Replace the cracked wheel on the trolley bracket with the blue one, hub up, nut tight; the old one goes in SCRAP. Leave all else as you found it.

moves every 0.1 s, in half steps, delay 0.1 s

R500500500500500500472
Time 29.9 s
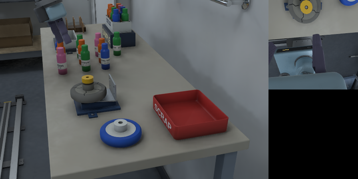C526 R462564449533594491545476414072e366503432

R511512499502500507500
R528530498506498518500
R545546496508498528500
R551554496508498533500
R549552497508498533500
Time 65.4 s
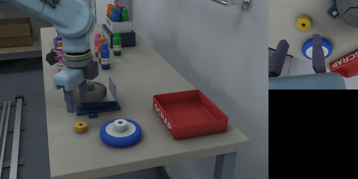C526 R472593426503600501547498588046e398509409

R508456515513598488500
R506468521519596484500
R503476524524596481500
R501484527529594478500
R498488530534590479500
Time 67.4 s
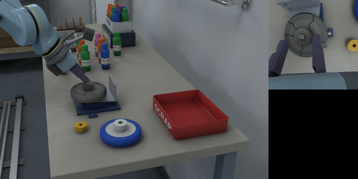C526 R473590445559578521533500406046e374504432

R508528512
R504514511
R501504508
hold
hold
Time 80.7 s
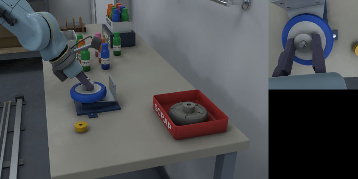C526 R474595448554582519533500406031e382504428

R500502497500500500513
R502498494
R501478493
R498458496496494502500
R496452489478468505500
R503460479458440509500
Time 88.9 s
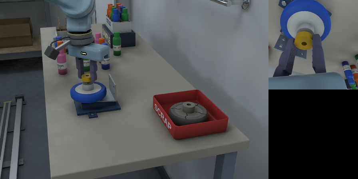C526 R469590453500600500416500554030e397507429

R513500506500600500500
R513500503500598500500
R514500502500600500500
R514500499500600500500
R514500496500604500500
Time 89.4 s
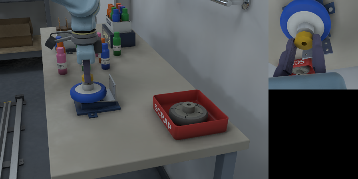C526 R472590455500600500494500600030e399508432

R514500493500604500500
R513500490500604500500
R512500489500604500500
R509500487500604500500
R507500485500604500500
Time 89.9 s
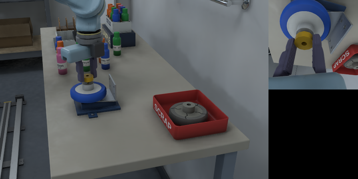C526 R475591453500600500580500560030e401509434

R504500485500604500500e501500498
R501500483500606500500
R499500483500606500500
R497500485500604500500
R493500486500604500500
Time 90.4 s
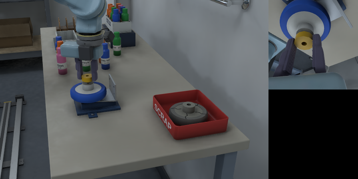C526 R475591450500600500594500465030e401509435

R492500488500602500500
R491500489500602500500
R491500492500578500500
R495500496500538500500
R500500497500510500500
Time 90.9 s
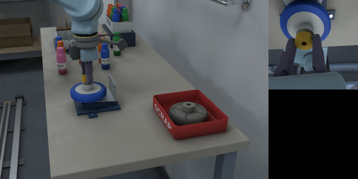C526 R473591448500600500538500407030e399508436

hold
hold
R502500494500500500510
R504500493500492500508
R508500499500456500500
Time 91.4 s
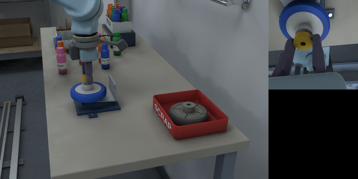C526 R474591447500600500536500407036e398508436

R512498508500420500500
R512500510500402500500
R510500513500396500500
R508500515500396500500
R505500515500398500500
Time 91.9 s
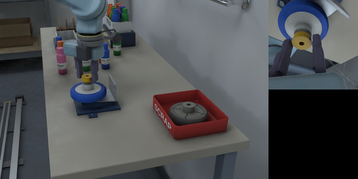C526 R476590449500600500592500461038e401509436

R501500517500394500500
R497500516500392500500
R494500516500392500500
R491500513498396499500
R488500514498396499500
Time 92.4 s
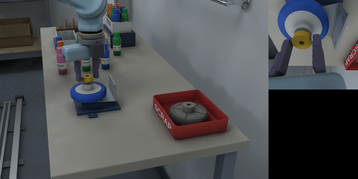C526 R476590454500600500582500558038e402509434

R487500510500394500500
R485502508500394500500
R483500504500398500500
R483500501500400500500
R484500497500402500500
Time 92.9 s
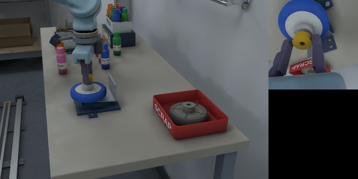C526 R472591456500600500497500600038e400508432

R485500493500400500500
R487500491498400499500
R488500490498402499500
R491498489500404500500
R493500486499404502500
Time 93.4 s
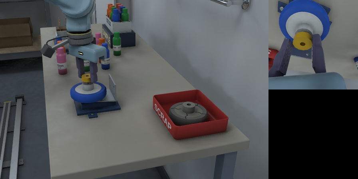C526 R468590454500600500418500557038e397507430

R496500486500404500500
R499500486500406500500e499498483
R500500484500404500500
R503500484500404500500
R506500487500406500500
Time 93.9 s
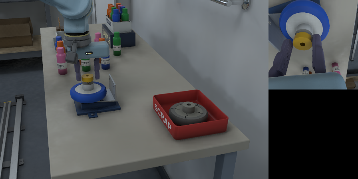C526 R468590449500600500405500470038e396507427

R510500488500404500500
R509500492500430500500
R507500501500468500462
hold
hold
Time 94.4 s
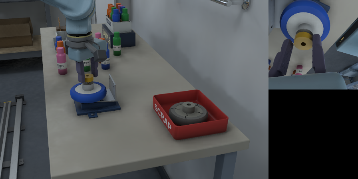C526 R470590448500600500438500421034e398507425

hold
hold
hold
hold
hold
R496500505500542500500
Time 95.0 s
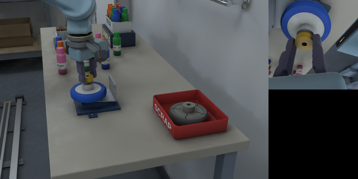C526 R470591448500600500438500422030e398507425

R491500508500582500500
R492500512500596500500
R495500512500594500500
R497500513500594500500
R500500513501596498500
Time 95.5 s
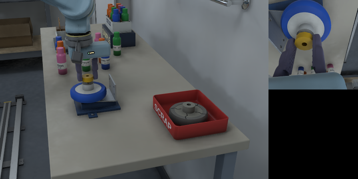C526 R468591450500600500403500477030e397507427

R502500513501594498500
R505500512500596500500
R508500512500594500500
R509500511501594498500
R512500508501598498500
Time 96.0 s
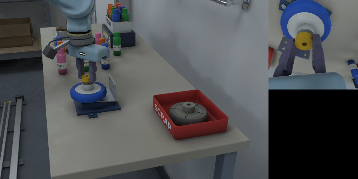C526 R469591453500600500422500562030e398507429

R513500506500598500500
R516500503500598500500
R516500500501600498500
R515500497500602500500
R515500495500604500500
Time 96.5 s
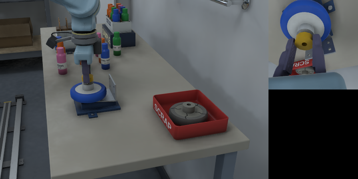C526 R472591455500600500504500600030e400508432

R515500492501604498500
R513500488500606500500
R512500486500606500500
R509500484500604500500
R506500484500606500500
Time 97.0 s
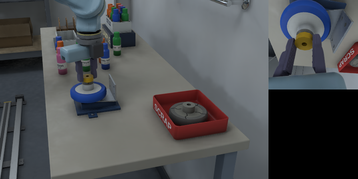C526 R475591453500600500586500552030e401508434

R501500483500602500500
R500500482500604500500
R496500483500606500500
R493500484500606500500
R490500487500600500500
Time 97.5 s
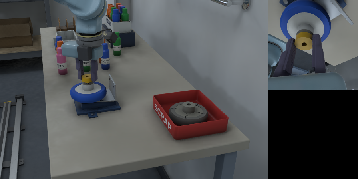C526 R475591450500600500590500455030e401508436

R489500488500602500500
R489500491500578500500
R494500495500538500500
hold
hold
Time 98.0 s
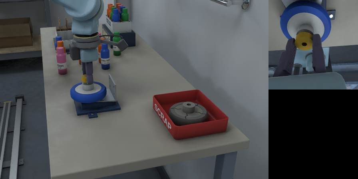C526 R474591448500600500536500407030e399508437

R500500494500498500510
R502500491500492500508
R507498498498456499500
R510500506498416499500
R512500510500400500500
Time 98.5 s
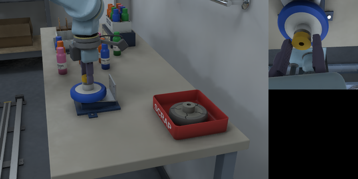C526 R474591447500600500549500413038e399508437

R511500512500394500500
R507500514500396500500e512504489
R504500517500396500500
R501500517500396500500
R496500517498394499500
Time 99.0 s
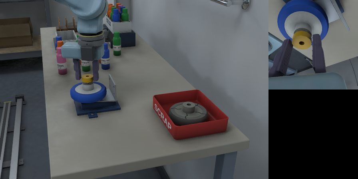C526 R477591450500600500600500492038e402509435

R493500515498392499500
R491500513499394502500
R490502512499396502500
R487502510500398500500
R486500507500398500500
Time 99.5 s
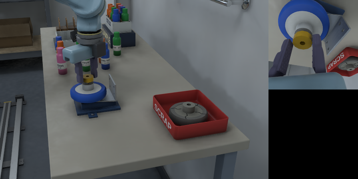C526 R475591454500600500560500580038e402509433

R485498503500396500500
R484500500500396500500
R484500497498398499500
R485500496498400499500
R485500493500400500500
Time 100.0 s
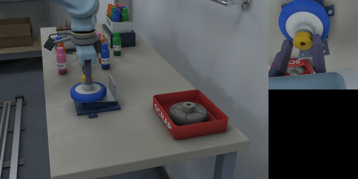C526 R471591455500600500467500594038e399508431

R489500488500404500500
R492500488500406500500
R493500486500404500500
R496500486500406500500
R499500486500404500500
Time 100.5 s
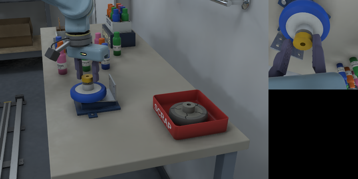C526 R468591452500600500405500531038e396507429

R502500486500404500500
R503500484500404500500
R506500487500406500500
R509500489500408500500e509502484
R508500494500436500500
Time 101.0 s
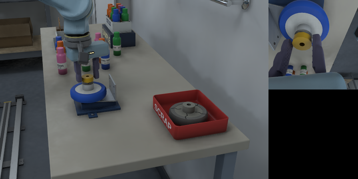C526 R468591448500600500417500444038e396507426

R506500500500474500462
R503500505
hold
hold
hold
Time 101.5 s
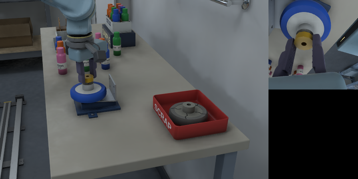C526 R470591448500600500437500423030e398507425

hold
hold
hold
R497500503500542500500
R494500508500582500500
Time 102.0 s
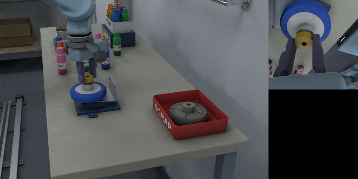C526 R470591448500600500437500423030e398507425

R495500509498596499500
R497500510500596500500
R498500512500594500500
R501500511500594500500
R504500511500598500500
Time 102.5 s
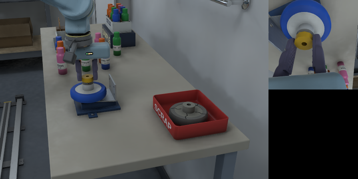C526 R468591451500600500400500496030e397507427

R505500510500596500500
R508500509500596500500
R509500508500598500500
R510500506500598500500
R512500505500600500500
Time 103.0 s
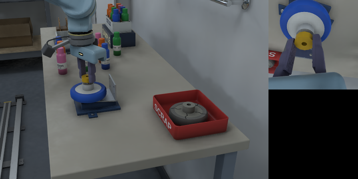C526 R469591454500600500436500577030e398507430

R514500502500600500500
R514500499500598500500
R514498496501602498500
R514498493500602500500
R512498492500604500500
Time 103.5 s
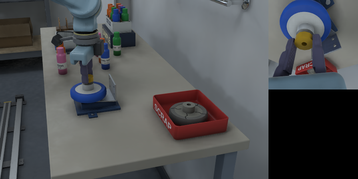C526 R473591455500600500525500597030e400508432

R512498489501604498500
R510498488500606500500
R507498485500604500500
R504498485501604498500
R503498484500604500500
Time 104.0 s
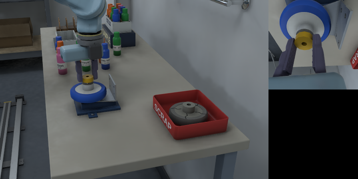C526 R475591452500600500595500532030e402509435

R500498484500606500500
R497498485500604500500
R495498485500604500500
R492498488498604499500
R491498489500600500500
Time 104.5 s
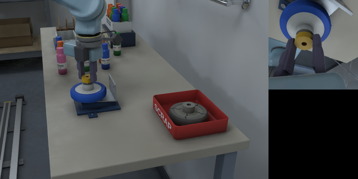C526 R475591449500600500578500438030e400508436

R492500494500576500500
R497498495498536499500
hold
hold
R502498494500500500510
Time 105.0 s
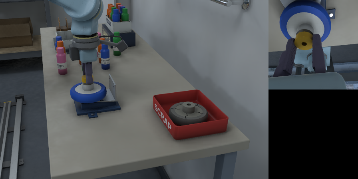C526 R473591448500600500534500406030e398508437

R504498493500492500508
R507500498498456499500
R510500506498420499500
R512500510500402500500
R511500512500396500500
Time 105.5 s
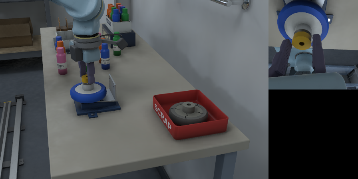C526 R475591447500600499561499421040e400508436

R508502515500396500500e512502489
R504500517500396500500
R501500517499394502500
R499500517497394500500
R496500515500392500500
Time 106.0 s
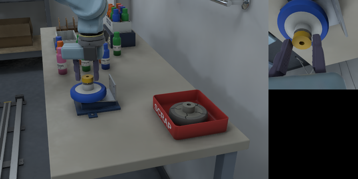C526 R476591451500600500600500508038e402509435

R491500513500394500500
R488500511500396500500
R487500510500394500500
R485500508500396500500
R485500505498398499500
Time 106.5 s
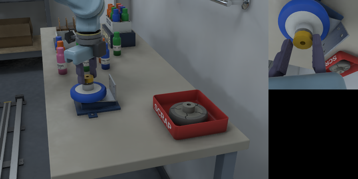C526 R474591455500600500546500589038e401508433

R483500501498396499500
R484500497499396502500
R487500494499400502500
R487500491500402500500
R488500490500402500500
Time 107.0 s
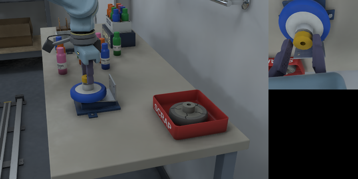C526 R470591455500600500453500588038e399507431

R491500489500404500500
R492500488500404500500
R495500485500404500500
R499500486500406500500
R502500486500406500500
